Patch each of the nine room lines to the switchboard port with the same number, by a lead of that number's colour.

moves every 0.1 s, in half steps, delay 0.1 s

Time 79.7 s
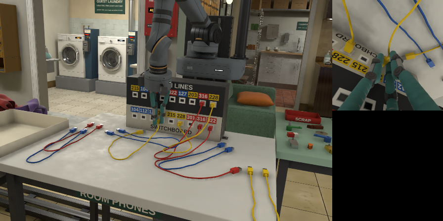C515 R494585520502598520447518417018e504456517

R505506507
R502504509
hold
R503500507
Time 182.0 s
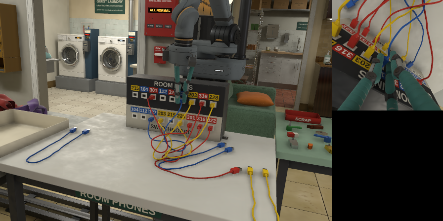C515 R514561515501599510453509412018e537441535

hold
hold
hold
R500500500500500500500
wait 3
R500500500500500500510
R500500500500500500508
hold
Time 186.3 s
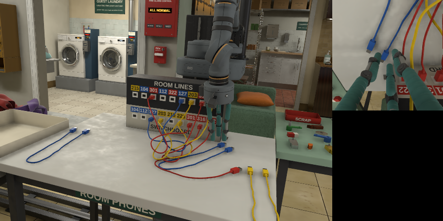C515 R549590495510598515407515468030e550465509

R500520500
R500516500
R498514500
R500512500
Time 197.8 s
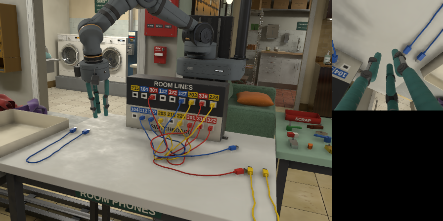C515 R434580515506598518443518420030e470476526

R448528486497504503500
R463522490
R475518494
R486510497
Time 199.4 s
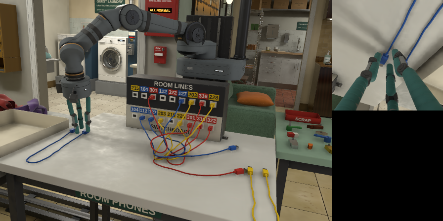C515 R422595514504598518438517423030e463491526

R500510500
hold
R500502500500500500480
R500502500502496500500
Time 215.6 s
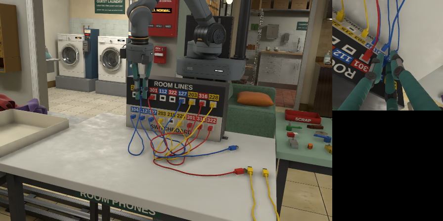C515 R476562527502599515451513414018e508444537

R509500516
R508500518
R510500521
R511500525
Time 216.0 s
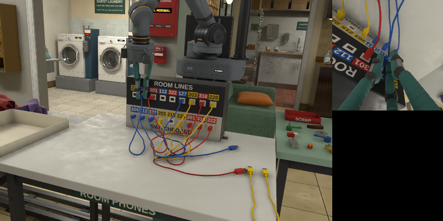C515 R476562528501599514452512413018e509443538

R511500525
R511500523
R512500527
R512500529
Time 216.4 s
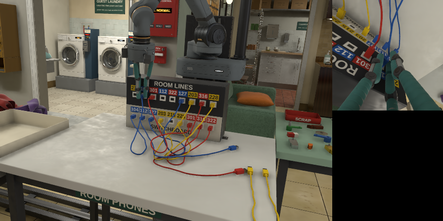C515 R476562529500599513452512413018e510443539

R513500532
R515500534
R503496507500500500500
hold
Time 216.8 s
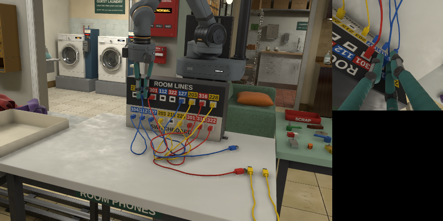C515 R476561529500599512452510413018e510442539

hold
R500498508
hold
hold
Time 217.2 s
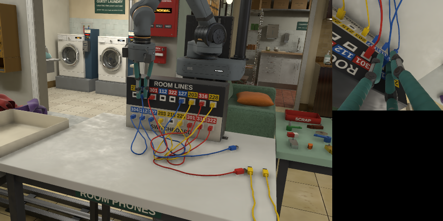C515 R476561529500599512452510413018e510442539

R500498502
R499498496
R497498495
hold
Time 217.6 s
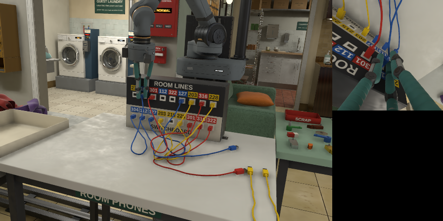C515 R476562529500599512452511413018e509443538

hold
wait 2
R500500500500500500500
hold
hold
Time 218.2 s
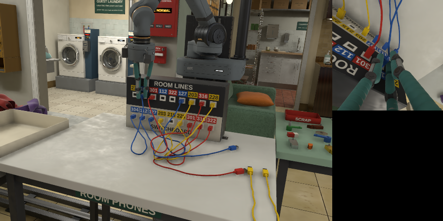C515 R476562529500599513452511413018e509443538

hold
R500500500500500500510
R500500500500500500508
hold
hold
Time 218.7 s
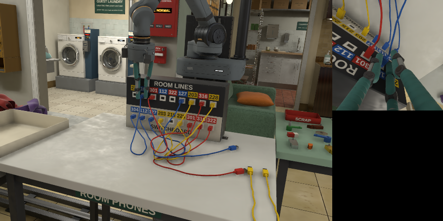C515 R476562529500599513452511413026e509443538

hold
hold
hold
hold
R496482483
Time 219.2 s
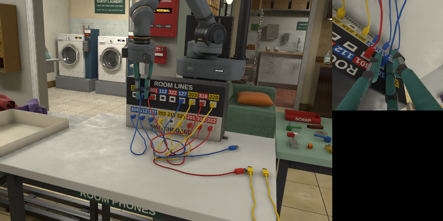C515 R476562529500599513452511413026e509443538

R496464464498500502500
R521468445
R552482434500500500500
R571492430502502498500
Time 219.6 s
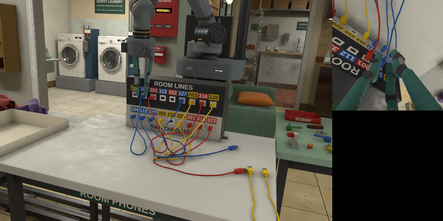C515 R477556522500599512452510413026e513442537

R581498432502504498514
R584502435502506498500
R584502435502506498500
R586500436503506497500
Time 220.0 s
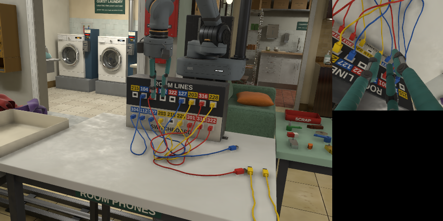C515 R497555505501599514449513415037e526443527

R586500436503506497500
R586500436502506498500
R584500437502506498500
R584500435503506497500
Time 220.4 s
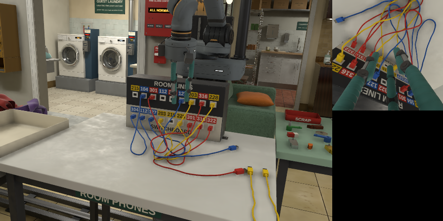C515 R513555492502599517446515418040e533446521

R584502435503508497500
R584506435503508497500
R584512437503506497500
R580524438502506498500
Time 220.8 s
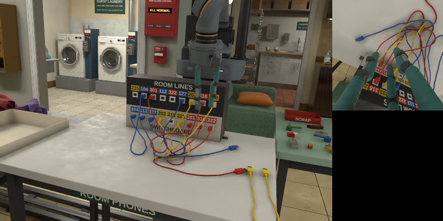C515 R534556476505598520441519422040e544454508

R575540441502506498500
R566558445
R559570450500504498500
R554576453
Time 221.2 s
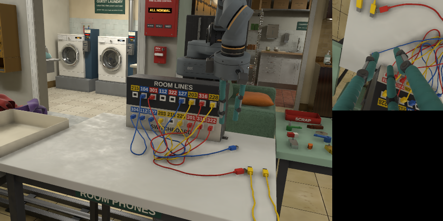C515 R549564464506597523438521424040e549465500

R549578456
R539570464
R527560471
R515548481
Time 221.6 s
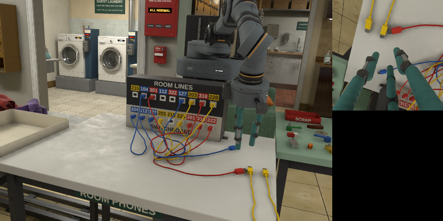C515 R561582455506597524437522425040e556486490

R505536489
R497518493
R497504497
R498500500
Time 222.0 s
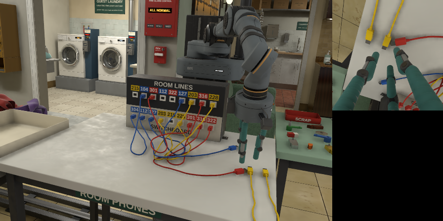C515 R562588453507597523437522425040e556490489

hold
R500502498
R497508495500500498500
R494516492
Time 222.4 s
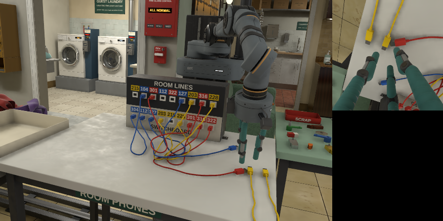C515 R562588453507597522438522425040e555491489

R495518493500500498500
R501516496
R500510498
R500510500
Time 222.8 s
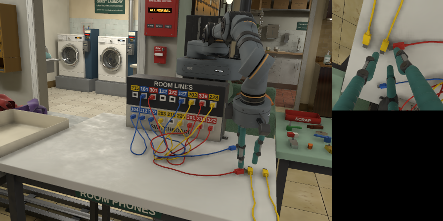C515 R562592451508597523438523425040e554495488

hold
hold
R499506506
R495506511
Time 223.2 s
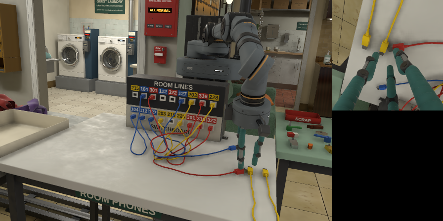C515 R561592451508597522438522425040e554495488

R490506516
R485506519
R483506523
R482506525
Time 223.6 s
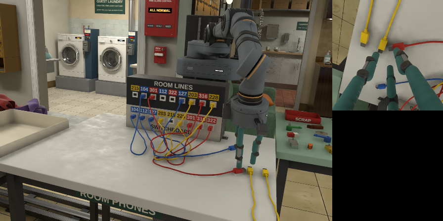C515 R560592453508597522438522424040e554492489

R484506523
R490504518
R493498513
R497490505502502500490
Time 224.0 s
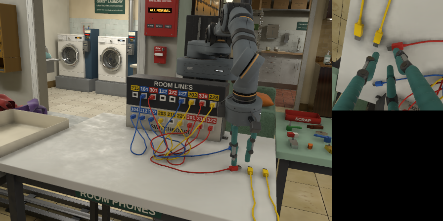C515 R557592457508597522438522425040e553487490

R501478494
R508470483500498500500
R513478470498494502500
R520490459496490501500
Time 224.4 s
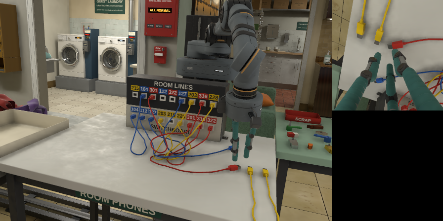C515 R558587455508597522438522424030e554487490

R520498455496488501500
R518500457494488501500
R514500466494490501500
R512500476
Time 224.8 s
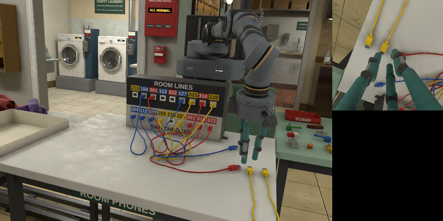C515 R562587447505598519444519419030e555494488

R507500487498498500500
hold
hold
hold
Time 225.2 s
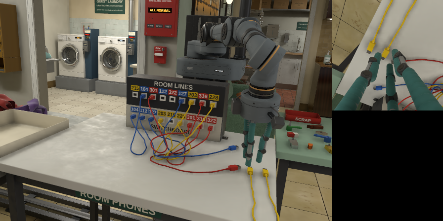C515 R563587443504598518446517417030e555499487

R500512498500502502500
R500526498500504502500
R500530500500506502500
R498526498
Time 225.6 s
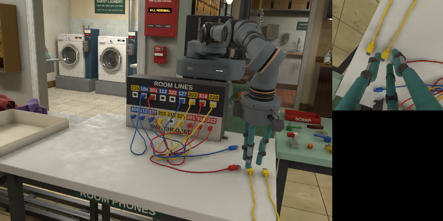C515 R563590443504598518444517419030e556502487

R500522498
R500520500
R500516500
R500512500
